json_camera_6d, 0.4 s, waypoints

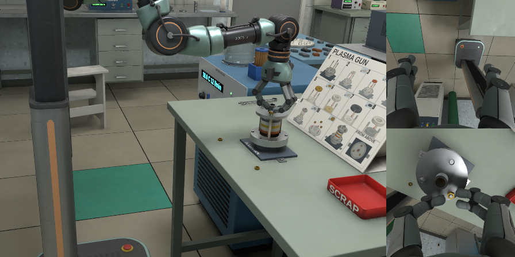R 225 -51 1283, -5 93 37, 79 27 -55, 17, tips 0 -18 129, 12 16 130, -12 17 130. L -163 -343 1725, -5 93 37, 30 37 -88, 126, tips 0 75 145, 12 -74 147, -12 -74 147. Base. Camera 554, 4 -93 -37
{"right": {"position": [0.225, -0.051, 1.283], "rotation": [0.612, -0.265, 0.745, 0.789, 0.267, -0.553], "gripper": 0.017, "thumb": [0.000, -0.018, 0.129], "index": [0.012, 0.016, 0.130], "middle": [-0.012, 0.017, 0.130]}, "left": {"position": [-0.163, -0.343, 1.725], "rotation": [0.953, -0.069, 0.296, 0.300, 0.365, -0.881], "gripper": 0.126, "thumb": [0.000, 0.075, 0.145], "index": [0.012, -0.074, 0.147], "middle": [-0.012, -0.074, 0.147]}, "base": [0.000, 0.000, 0.000]}

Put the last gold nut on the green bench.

{"right": {"position": [0.224, -0.039, 1.288], "rotation": [0.614, -0.264, 0.744, 0.788, 0.262, -0.557], "gripper": 0.017, "thumb": [0.000, -0.017, 0.129], "index": [0.012, 0.017, 0.130], "middle": [-0.012, 0.017, 0.130]}, "left": {"position": [-0.164, -0.343, 1.726], "rotation": [0.953, -0.070, 0.295, 0.300, 0.370, -0.879], "gripper": 0.126, "thumb": [0.000, 0.075, 0.145], "index": [0.012, -0.074, 0.147], "middle": [-0.012, -0.074, 0.147]}, "base": [0.000, 0.000, 0.000]}
